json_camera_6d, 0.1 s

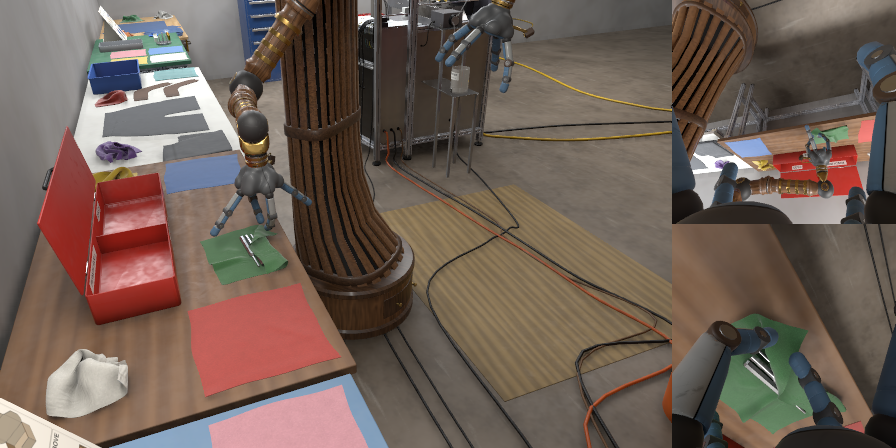R -204 -7 1417, 3 86 51, 54 41 -73, 26, tips 0 -23 179, 146 0 157, 0 22 178, -146 0 158. L 385 -436 1419, -31 82 47, 70 54 -47, 195, tips 0 110 179, 146 0 157, 0 -110 179, -146 0 157. Base. Camera 1599, -3 -86 -51
{"right": {"position": [-0.204, -0.007, 1.417], "rotation": [0.839, -0.300, 0.454, 0.543, 0.414, -0.731], "gripper": 0.026, "thumb": [0.000, -0.023, 0.179], "index": [0.146, 0.000, 0.157], "middle": [0.000, 0.022, 0.178], "ring": [-0.146, 0.000, 0.158]}, "left": {"position": [0.385, -0.436, 1.419], "rotation": [0.639, -0.187, 0.746, 0.703, 0.536, -0.468], "gripper": 0.195, "thumb": [0.000, 0.110, 0.179], "index": [0.146, 0.000, 0.157], "middle": [0.000, -0.110, 0.179], "ring": [-0.146, 0.000, 0.157]}, "base": [0.000, 0.000, 0.000]}

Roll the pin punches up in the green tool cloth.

{"right": {"position": [-0.207, -0.009, 1.417], "rotation": [0.819, -0.315, 0.479, 0.572, 0.404, -0.714], "gripper": 0.034, "thumb": [0.000, -0.026, 0.179], "index": [0.146, 0.000, 0.157], "middle": [0.000, 0.026, 0.179], "ring": [-0.146, 0.000, 0.157]}, "left": {"position": [0.385, -0.436, 1.419], "rotation": [0.639, -0.187, 0.746, 0.703, 0.536, -0.468], "gripper": 0.195, "thumb": [0.000, 0.110, 0.179], "index": [0.146, 0.000, 0.158], "middle": [0.000, -0.110, 0.179], "ring": [-0.146, 0.000, 0.157]}, "base": [0.000, 0.000, 0.000]}
